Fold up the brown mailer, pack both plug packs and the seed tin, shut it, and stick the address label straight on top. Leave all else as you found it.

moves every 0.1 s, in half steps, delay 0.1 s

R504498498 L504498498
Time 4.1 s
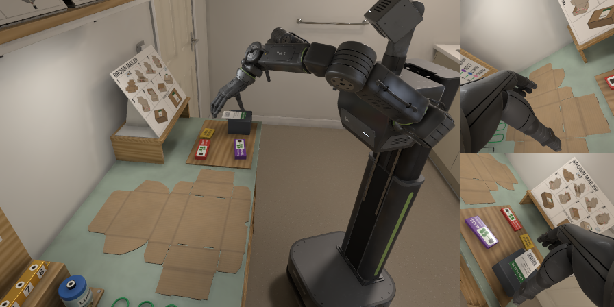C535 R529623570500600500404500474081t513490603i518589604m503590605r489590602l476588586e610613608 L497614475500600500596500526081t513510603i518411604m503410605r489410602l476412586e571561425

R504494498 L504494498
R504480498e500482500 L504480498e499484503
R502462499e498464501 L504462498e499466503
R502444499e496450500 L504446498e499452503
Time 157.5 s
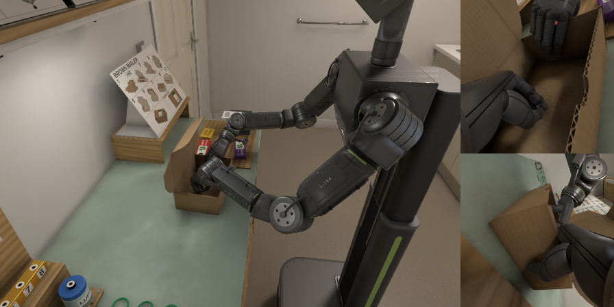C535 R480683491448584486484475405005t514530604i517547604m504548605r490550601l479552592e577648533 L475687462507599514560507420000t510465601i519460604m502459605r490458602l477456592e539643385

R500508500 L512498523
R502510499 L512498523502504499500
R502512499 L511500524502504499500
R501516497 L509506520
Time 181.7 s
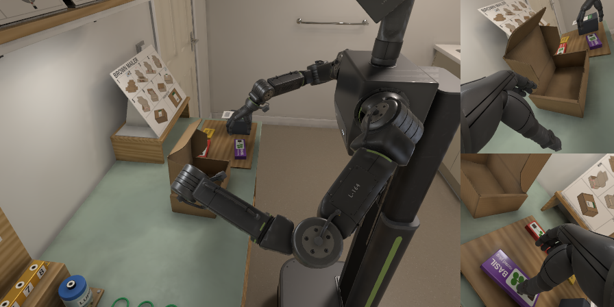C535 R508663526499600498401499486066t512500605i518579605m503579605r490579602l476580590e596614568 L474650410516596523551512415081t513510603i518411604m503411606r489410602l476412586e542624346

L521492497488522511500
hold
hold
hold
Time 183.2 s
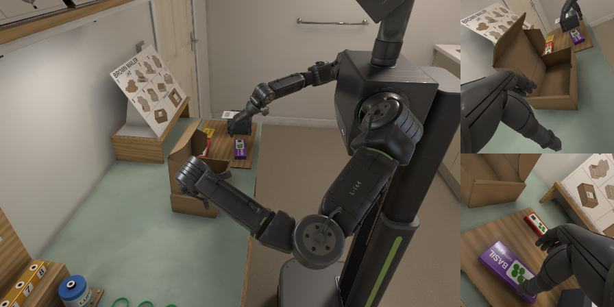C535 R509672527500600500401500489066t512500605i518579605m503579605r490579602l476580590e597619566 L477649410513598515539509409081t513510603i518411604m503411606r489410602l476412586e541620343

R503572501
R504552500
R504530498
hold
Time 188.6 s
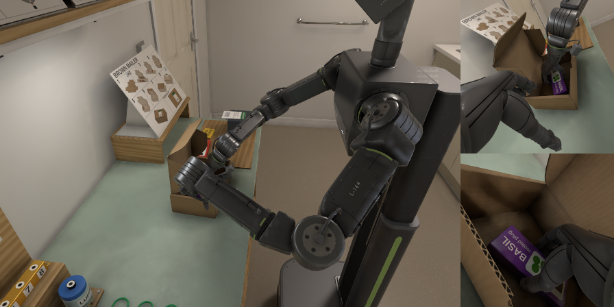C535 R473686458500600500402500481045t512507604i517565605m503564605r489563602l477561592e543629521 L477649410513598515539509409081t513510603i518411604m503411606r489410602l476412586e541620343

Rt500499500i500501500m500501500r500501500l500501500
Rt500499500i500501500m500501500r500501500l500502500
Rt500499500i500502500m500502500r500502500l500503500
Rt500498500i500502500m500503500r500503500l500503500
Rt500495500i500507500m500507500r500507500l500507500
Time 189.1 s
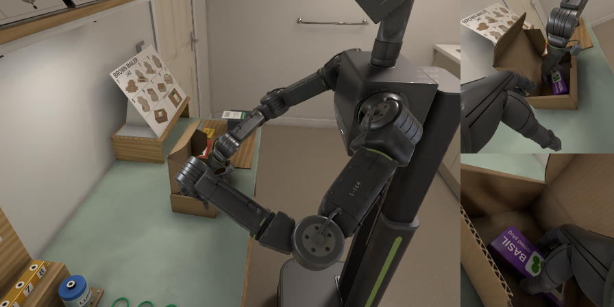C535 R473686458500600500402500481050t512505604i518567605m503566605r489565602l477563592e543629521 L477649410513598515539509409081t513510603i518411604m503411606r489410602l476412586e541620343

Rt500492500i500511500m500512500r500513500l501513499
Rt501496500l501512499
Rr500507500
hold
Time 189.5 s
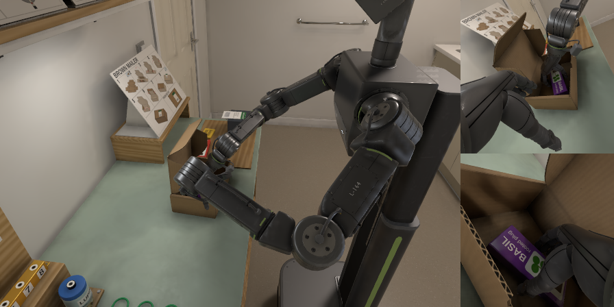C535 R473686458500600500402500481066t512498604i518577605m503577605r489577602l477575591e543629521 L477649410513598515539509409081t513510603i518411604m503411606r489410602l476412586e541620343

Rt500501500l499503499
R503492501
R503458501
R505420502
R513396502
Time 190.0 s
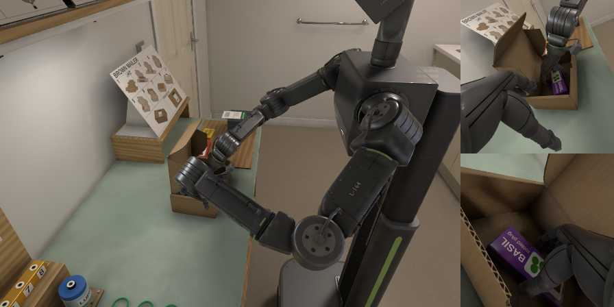C535 R473684458500600500402500481066t513500604i518578605m503579605r489579602l477580590e543628521 L477649410513598515539509409081t513510603i518411604m503411606r489410602l476412586e541620343

R524392507e489458534
R548404517
R570422528e510462560
R580446550e522458577
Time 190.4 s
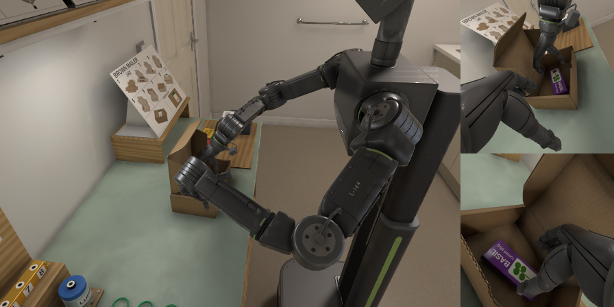C535 R478665459500600500402500481066t513500604i518579605m503579605r489579602l476580590e542621530 L477649409513598515539509409081t513510603i518411604m503411606r489410602l476412586e541620343

R576464572e529444591
R562480593e545448594
R547490607e559460591
R535494613e569468585
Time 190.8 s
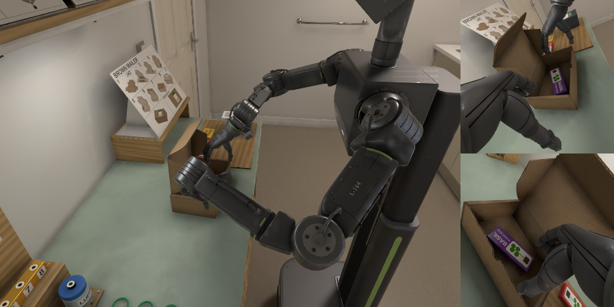C535 R490659472499600500402499481066t513500604i518579605m503579605r489579602l476580590e549612547 L477648410513598515539509409081t513510603i518411604m503411606r489410602l476412586e541620343

R531496615e575470580
R528496614e581472572
R523498613
R492502602500506500500
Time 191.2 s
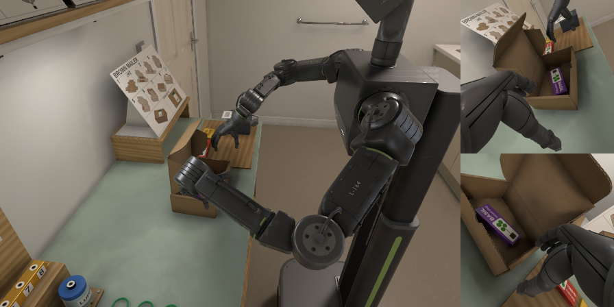C535 R495658492500600500402500481066t513500604i518579605m503579605r489579602l476580590e563607560 L477648410513598515539509409081t513510603i518411604m503411606r489410602l476412586e541620343

R454510591500510500500
R429514582500514500500
R418516579500514500500
R417516577501516502500
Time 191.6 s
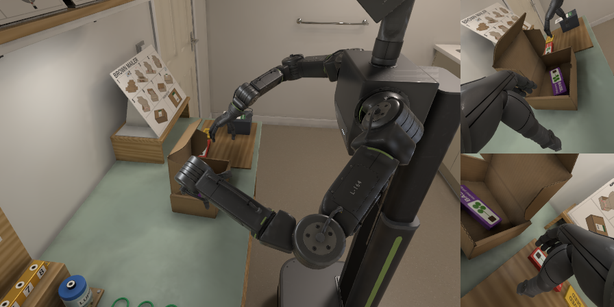C535 R487660508500600499401500487066t513500604i518579605m503579605r489579602l476580590e565606562 L477648410513598515539509409081t513510603i518411604m503411606r489410602l476412586e541620343

R418516579501516502500
R418514579501516502500
R422512574503514501500
R445508550501510502500
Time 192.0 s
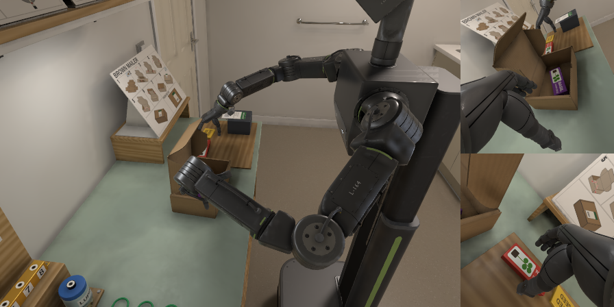C535 R472663522501600499400501496066t513500604i518579605m503579605r489579602l476580590e560607558 L477648410513598515539509409081t513510603i518411604m503411606r489410602l476412586e541620343

hold
R494500506
hold
hold
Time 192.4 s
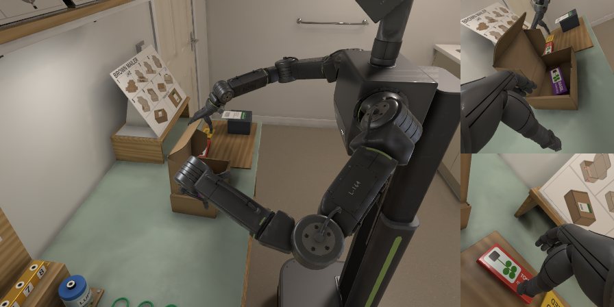C535 R467664527500600499400500499066t513500604i518579605m503579605r489579602l476580590e559607557 L477648410513598515539509409081t513510603i518411604m503411606r489410602l476412586e542620343

R502538499
R502576499e490526482
R504596498
R504590498
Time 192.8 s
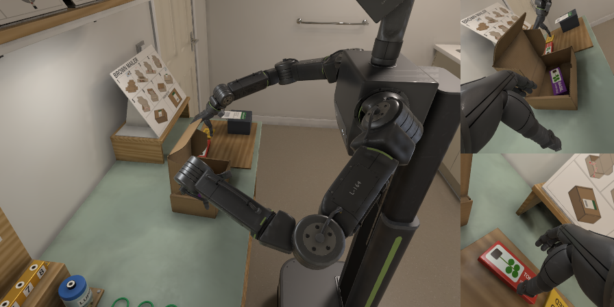C535 R467670527500600500400500499066t513500604i518579605m503579605r489579602l476580590e558609556 L477648410513598515539509409081t513510603i518411604m503411606r489410602l476412586e541620343

R505572497
R505552497
R504528498
hold
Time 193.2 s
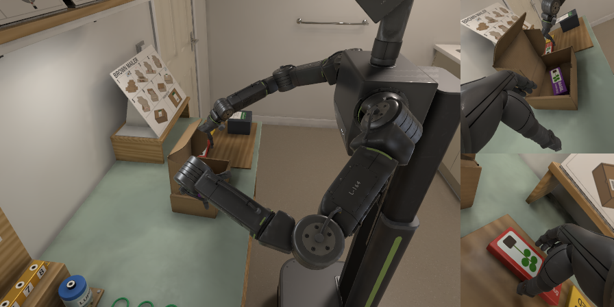C535 R467684526500600499400500499066t513500604i518579605m503579605r489579602l476580590e557615552 L477648410513598515539509409081t513510603i518411604m503411606r489410602l476412586e541620343

hold
hold
Rt500503500i500497500m500497500r500498500l500498501
Rt500505500i500495500m500495500r500496500l500496502
Rt500505500i500495500m500495500r500495500
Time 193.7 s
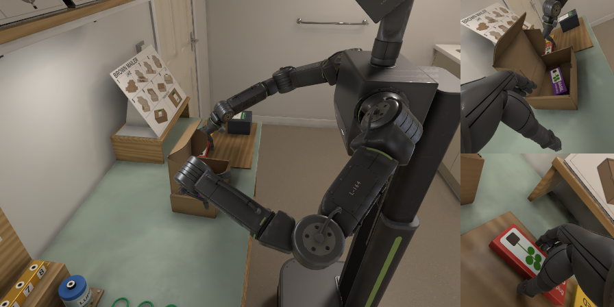C535 R467685526500600500400500499065t513500604i518578605m503578605r489578602l476580590e557616552 L477648410513598515539509409081t513510603i518411604m503411606r489410602l476412586e541620343

Rt500505500i500495500m500495500r500495500l500496501
Rt500505500i500495500m500495500r500495500l500494501
Rt500505500i500495500m500495500r500495500l500494500
Rt500505500i500495500m500495500r500495500
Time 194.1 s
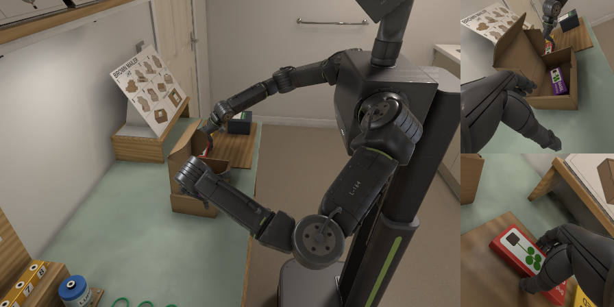C535 R467685526500600500400500499051t513507604i517571605m503571605r489571602l477572592e557616552 L477648410513598515539509409081t513510603i518411604m503411606r489410602l476412586e541620343

Rt500505500i500495500m500495500r500495500l500496500
Rt500499500i500501500m500495500r500495500l500495500
Rt500504500i500498500m500499500r500496500l500496500
Rt500512499i500495499m500499499
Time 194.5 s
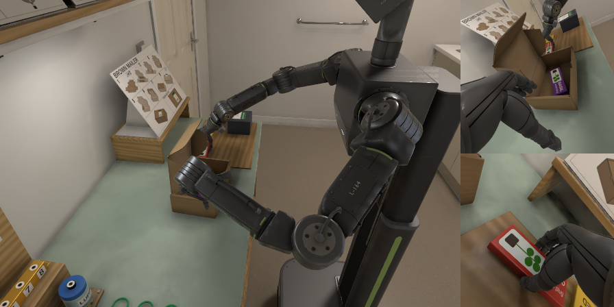C535 R467685526500600500400500499048t513507604i517569605m503567605r489566602l477566592e557616552 L477648410513598515539509409081t513510603i518411604m503411606r489410602l476412586e541620343

Rt501520497i500491499m500498499
Rt501520497i500491499m500496499r500497499
R502490499t501520497i500489499m500494499l500498500
R502476499t500519497
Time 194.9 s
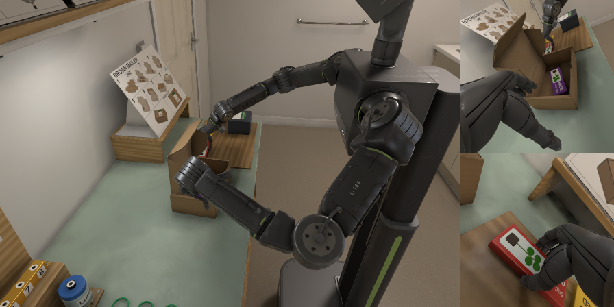C535 R467685526500600500400500499045t513510604i518568605m503567605r489566602l477565592e557616552 L477648410513598515539509409081t513510603i518411604m503411606r489410602l476412586e541620343

R502442499
R504410498
R513390495
R524388485e512450530
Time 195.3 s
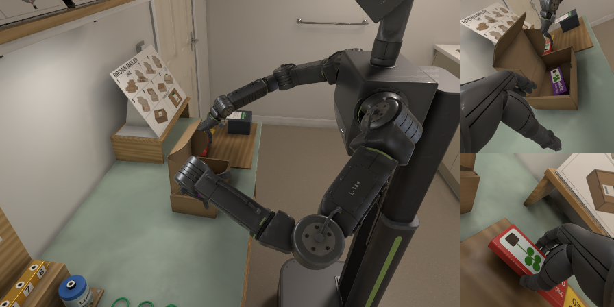C535 R467677526500600500400500500045t513510604i518568605m503567605r489565602l477563592e558612554 L477649410513598515539509409081t513510603i518411604m503411606r489410602l476412586e541620343

R551412468500494500500
R575440450501486497500
R593468438501482497500
R600482432499482498500
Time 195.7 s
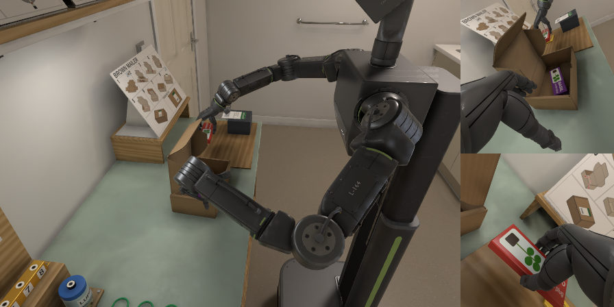C535 R476660520500600500400500495045t513510604i518568605m503567605r489565602l477563592e564605562 L477649410513598515539509409081t513510603i518411604m503411606r489410602l476412586e541620343

R599492427499482498500
R594496421499482498500
R570498407499486498500
R543500392499490498500
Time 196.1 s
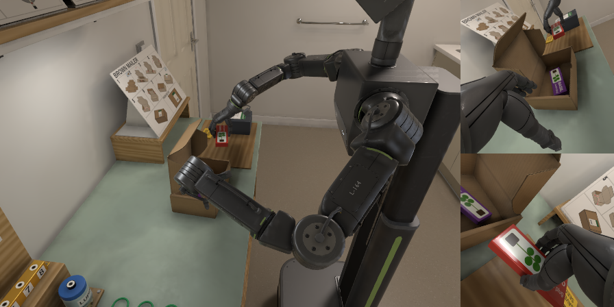C535 R493658508499600501401499484045t513510604i518568605m503567605r489565602l477563592e569605564 L478648410513598515539509409081t513510603i518411604m503411606r489410602l476412586e541620343

R511500382t499519497m501495499e435532451
R491502379e420532437
R479502379e417532427
R476502381e418530417
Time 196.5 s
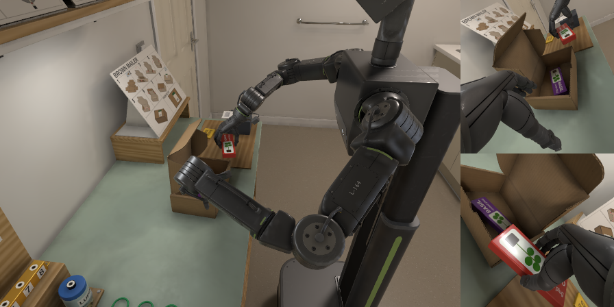C535 R494659487500600500402500481045t513510604i518568605m503567605r489566602l477563592e557611554 L477649410513598515539509409081t513510603i518411604m503411606r489410602l476412586e541620343

R472504383e422526411
R464506388
R444514405
R426526427
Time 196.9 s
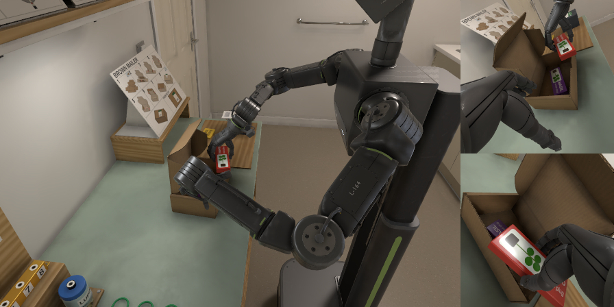C535 R488660467501600500402501481045t513510604i518568605m504567605r489566602l477563592e544615538 L477648410513598515539509409081t513510603i518411604m503411606r489410602l476412586e541620343

R421550452
R432572471
R457582487
R478578498e503528471
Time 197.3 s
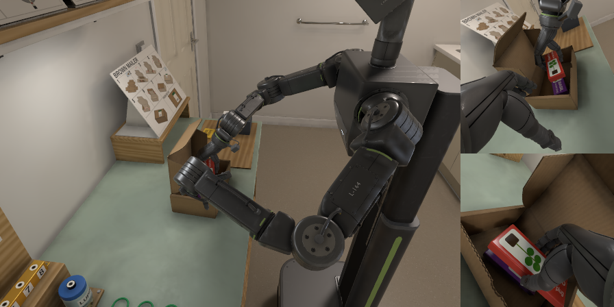C535 R475670458501600501402501481045t513510604i518568605m504567605r489566602l477563592e539620525 L477649409513598515539509409081t513510603i518411604m503411606r489410602l476412586e541620343

R493564504e507522483
R500546504e506516490
R502526504
R502510504
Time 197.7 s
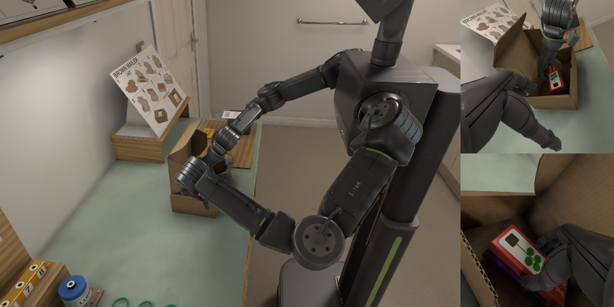C535 R473680457501600500402501481045t513510604i518568605m504567605r489566602l477563592e540623523 L477648410513598515539509409081t513510603i518411604m503411606r489410602l476412586e542620343

hold
hold
hold
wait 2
R502498504
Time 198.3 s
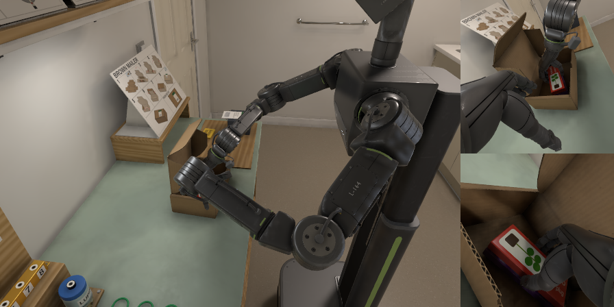C535 R473681458500600500402500481045t513510604i518568605m504567605r489566602l477563592e540623523 L477649410513598515539509409081t513510603i518411604m503411606r489410602l476412586e541620343

hold
R502498504
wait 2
Rt500510499i500495500m500497500r501499500
Rt501500500i500499500m500499500r500499500
Rt500499500i500501500m500501500r500501500l500501500
Rt500499500i500502500m500502500r500502500l500502500
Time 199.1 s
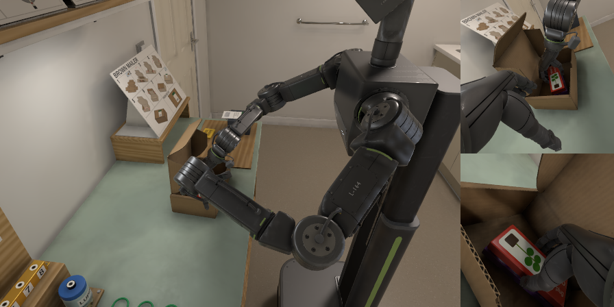C535 R473681458500600500402500481047t513508604i518568605m503567605r489566602l477563592e540623523 L477649410513598515539509409081t513510603i518411604m503411606r489410602l476412586e541620343

Rt499499500i500502500m500503500r500503500l500503500
Rt500498500i500503500m500503500r500503500l500504500
Rt500493500i500508500m500508500r500510500l500512499
Rt500490500i500510500m500511500r500513500l500516497
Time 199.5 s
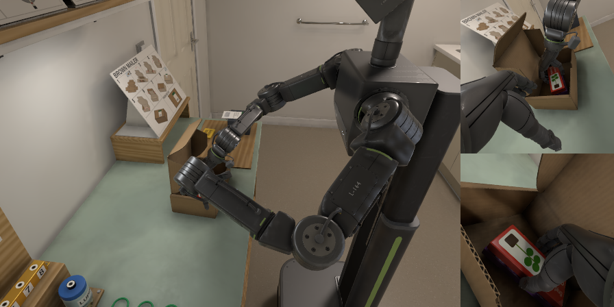C535 R473681458500600500402500481052t513506604i518571605m503571605r489569602l477567592e540623523 L477649410513598515539509409081t513510603i518411604m503411606r489410602l476412586e541620343

Ri500508500
hold
Rt500499500
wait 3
R504476503
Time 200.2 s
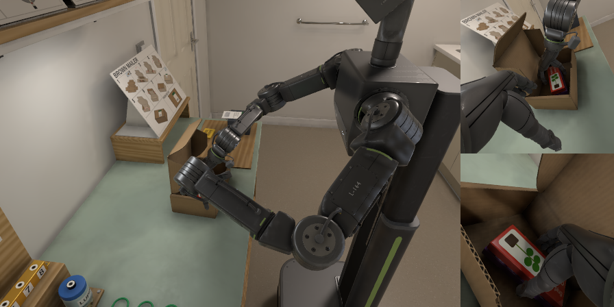C535 R473681458500600500402500481071t513497604i518581606m503581605r489581602l477582589e540623523 L477649410513598515539509409081t513510603i518411604m503411606r489410602l476412586e541620343

R505434502
R521402505
R545396512
R568412529e515466560
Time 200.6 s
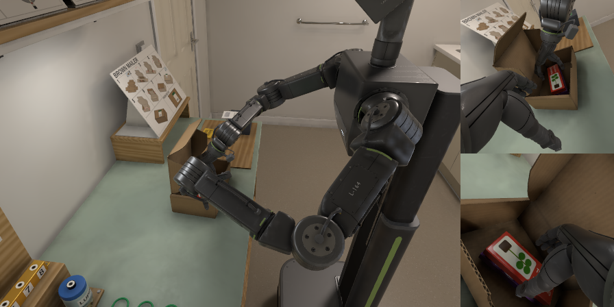C535 R474672458500600500402500481071t513497604i518581606m503581605r489582602l477582589e539620526 L477649410513598515539509409081t513510603i518411604m503411606r489410602l476412586e541620343

R584436550e531472577
R582458576e546474589
R567476598
R549488615
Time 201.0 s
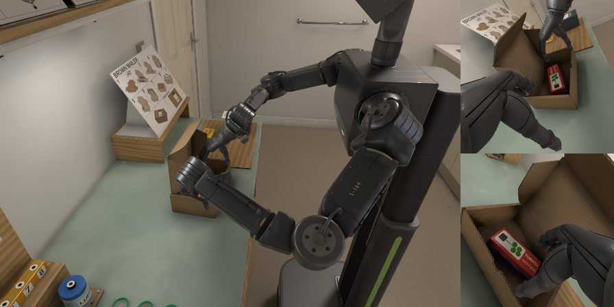C535 R487660466499600500402499481071t513497604i518581606m503581605r489582602l477582589e544615539 L477649409513598515539509409081t513510603i518411604m503411606r489410602l476412586e541620343

R537494621
R532496626
R532496626
R519498622500504500500
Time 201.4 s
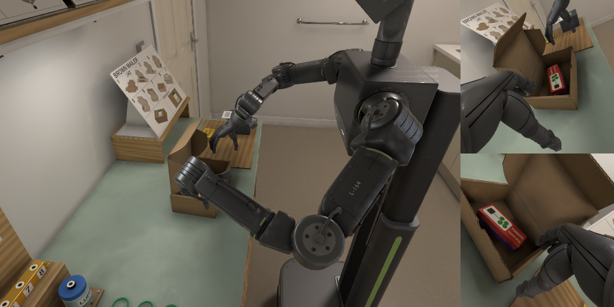C535 R494658486500600500402500481071t513497604i518581606m503581605r489582602l477582589e558611555 L477648410513598515539509409081t513510603i518411604m503411606r489410602l476412586e541620343

R494502615500508500500e558466544
R473508608500514500500e535472526
R462510605502516499500
R458508603500518500500
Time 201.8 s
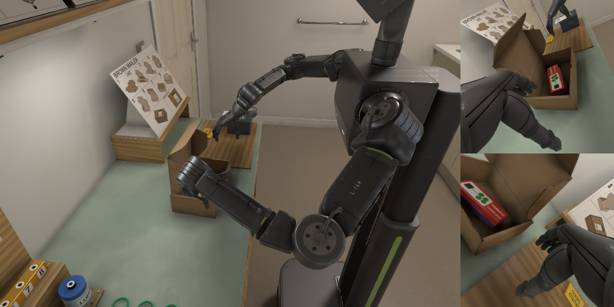C535 R493659509500600500401500487071t513497604i518581606m503581605r489582602l477582589e570604565 L478648410513598515539509409081t513510603i518411604m503411606r489410602l476412586e541620343

R458508603500518500500
R459508604500518500500
R459510604501518502500
R459510604501516502500
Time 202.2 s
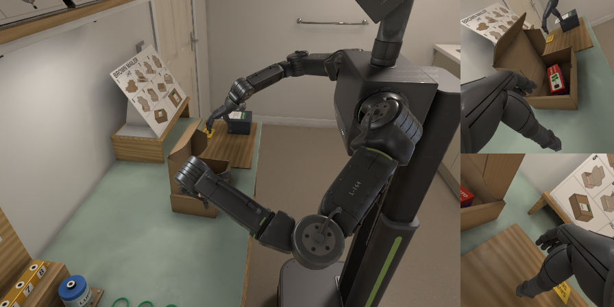C535 R485661527500600499400500497071t513497604i518581606m503581605r489582602l477582589e572603566 L477648410513598515539509409081t513510603i518411604m503411606r489410602l476412586e541620343

R458510603501516502500
R458508603503518501500
R458508603503518501500
R458510603501518502500
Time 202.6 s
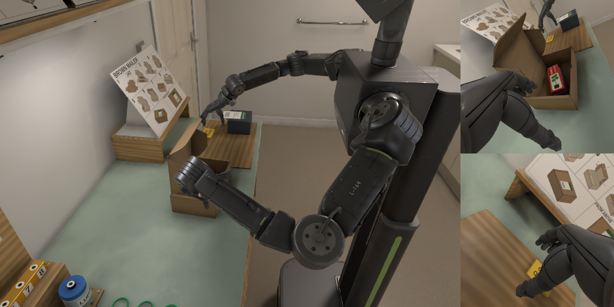C535 R478662544500600499400500506071t513497604i518581606m503581605r489582602l477582589e571603566 L477648410513598515539509409081t513510603i518411604m503411606r489410602l476412586e541620343

R458510603500518500500e464502481
R466506584501514502500
R481502549503508501500
hold
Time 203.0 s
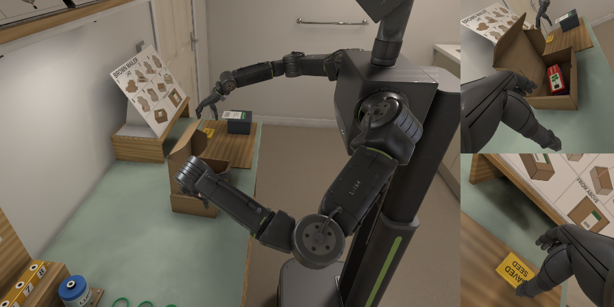C535 R470664563500600499401500517071t513497604i518581606m503581605r489582602l477582589e566603563 L477648410513598515539509409081t513510603i518411604m503411606r489410602l476412586e541620343

hold
hold
hold
hold
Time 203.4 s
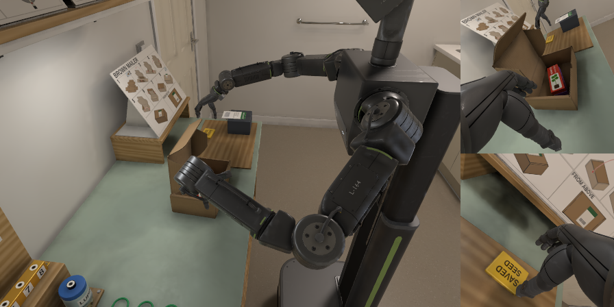C535 R469664564500600500402500518071t513497604i518581606m503581605r489582602l477582589e566603563 L477648410513598515539509409081t513510603i518411604m503411606r489410602l476412586e542620343

hold
R500498496
hold
hold
hold
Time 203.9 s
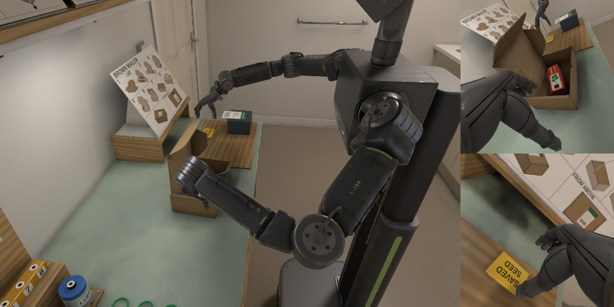C535 R469664564500600500402500518071t513497604i518581606m503581605r489582602l477582589e565603563 L477648410513598515539509409081t513510603i518411604m503411606r489410602l476412586e541620343

R504538498
R504576495500498500500
R506596494
R504590495500498500500
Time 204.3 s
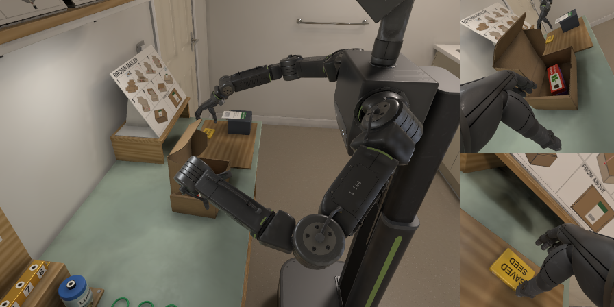C535 R469673563500600500401500517071t513497604i518581606m503581605r489582602l477582589e564606561 L478648410513598515539509409081t513510603i518411604m503411606r489410602l476412586e541620343

R503570496501498502500
R504550498501498502500
R504528498
R504512498
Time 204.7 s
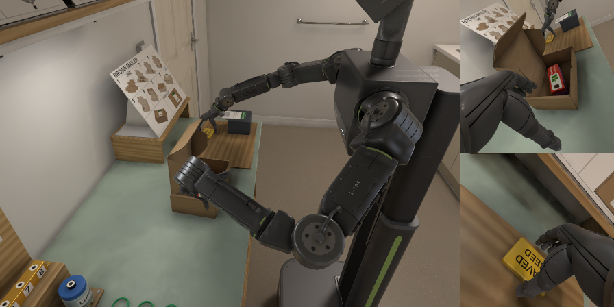C535 R469685563500600500401500516071t513497604i518581606m503581605r489582602l477582589e562613557 L477648410513598515539509409081t513510603i518411604m503411606r489410602l476412586e542620343

hold
hold
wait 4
R504496500
hold
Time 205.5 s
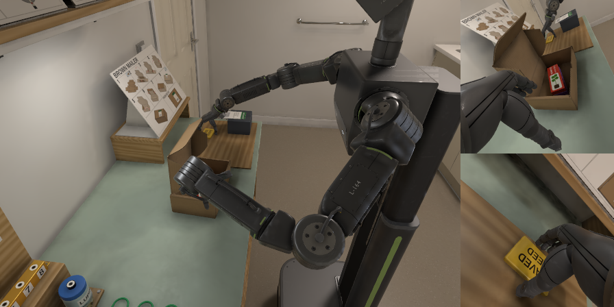C535 R469686563500600500401500515071t513497604i518581606m503581605r489582602l477582589e562613557 L477648410513598515539509409081t513510603i518411604m503411606r489410602l476412586e541620343

hold
hold
Rt500503500i500498500m500497500r500497500l500490503
Rt500505500i500496500m500495500r500495500l500487503
Rt500505500i500496500m500495500r500495500
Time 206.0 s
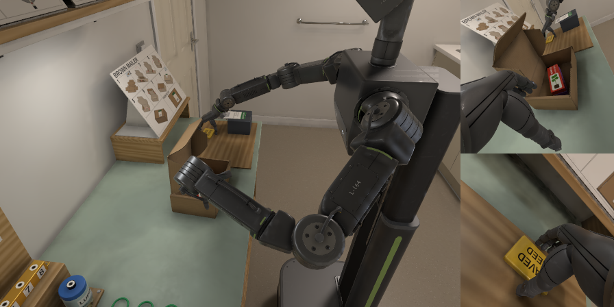C535 R470686563500600500401500516066t513500604i518579606m503578605r489579602l477574591e562613557 L477648410513598515539509409081t513510603i518411604m503411606r489410602l476412586e541620343

Rt500505500i500496500m500495500r500495500l500494500
Rt500505500i500496500m500495500r500495500l500495500
R502498499t500505500i500496500m500495500r500495500l500495500
Rt500505500i500496500m500495500r500495500l500494500
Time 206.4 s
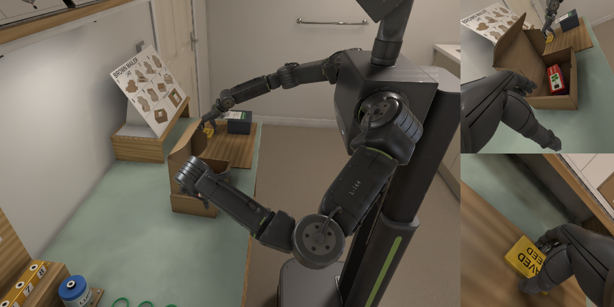C535 R470686563500600500401500515055t513506604i518574605m503572605r489573602l477566592e562613557 L477648410513598515539509409081t513510603i518411604m503411606r489410602l476412586e541620343

Rt500505500i500496500m500495500r500495500l500495500
Rt500499500i500496500m500501500r500495500l500495500
Rt500507500i500498500m500499500r500497500l500507500
Rt500515499i500495500m500497499r500499500
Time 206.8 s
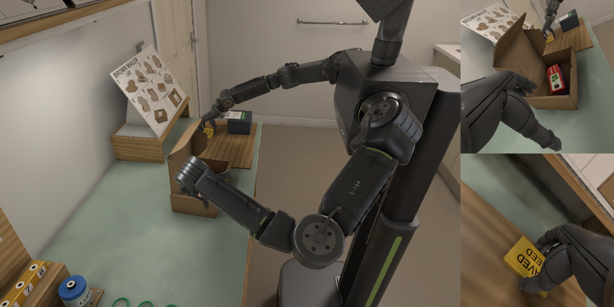C535 R470686563500600500401500515053t513506604i518571605m503571605r489568602l477562592e562613557 L477648410513598515539509409081t513510603i518411604m503411606r489410602l476412586e541620343

Rt501522498i500493500m500495499r500498500
Rt500519498i500492500
R502490499t500519497i500490499m500493499l500499500
R502476499
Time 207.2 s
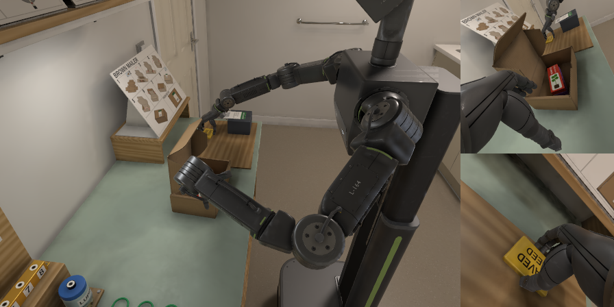C535 R470685563500600500401500515050t513509605i518572606m503571605r489569602l477569592e562613557 L477648410513598515539509409081t513510603i518411604m503411606r489410602l476412586e541620343

R502442499
R504408495e515456528
R509386488e521446534
R517386473500498500500
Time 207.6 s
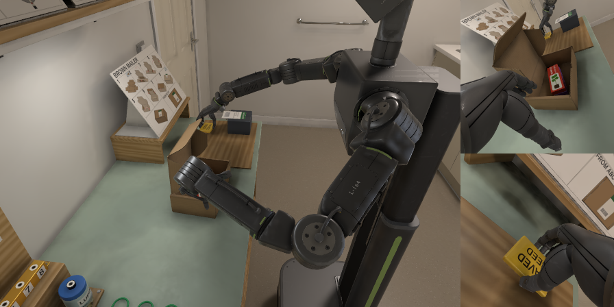C535 R470672562500600500401500516050t513508604i518572605m503571605r489569602l477567592e565606561 L477649410513598515539509409081t513510603i518411604m503411606r489410602l476412586e541620343

R529412445499492498500
R542442418499484498500
R552468399499480498500
R556484390497480499500
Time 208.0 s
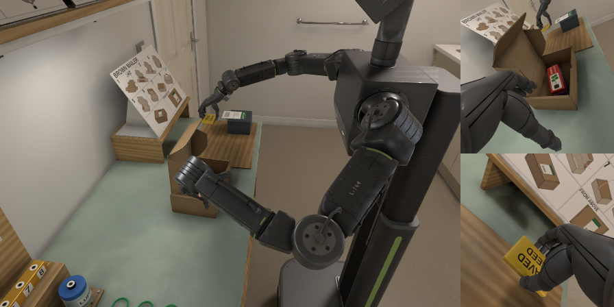C535 R476660550500600501400500508050t513508604i518572605m503571605r489569602l477567592e571601566 L477648410513598515539509409081t513510603i518411604m503411606r489410602l476412586e541620343

R557492387497480499500
R558494384497480499500
R558494386499480498500
R558494386499480498500
